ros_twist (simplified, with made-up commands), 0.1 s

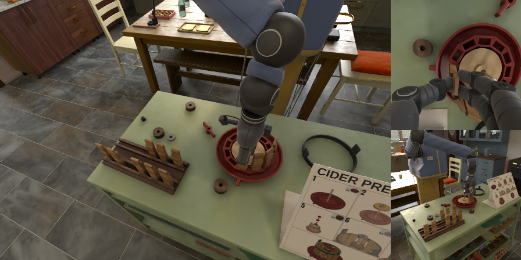R 799 25 131, -7 0 -100, -100 -2 7, 3, tips 0 -14 176, 15 11 178, -15 11 178. Camera 1145 64 652, -55 -34 -77, -43 90 -9

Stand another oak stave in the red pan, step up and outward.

twist: {linear: {x: 0.004, y: 0.002, z: -0.020}, angular: {x: 0.00, y: 0.00, z: 0.00}}
gripper: {position: 0.000}
thumb: {thumb_x: 0.000, thumb_y: 0.000, thumb_z: 0.000}
index: {index_x: 0.000, index_y: 0.000, index_z: 0.000}
middle: {middle_x: 0.000, middle_y: 0.000, middle_z: 0.000}
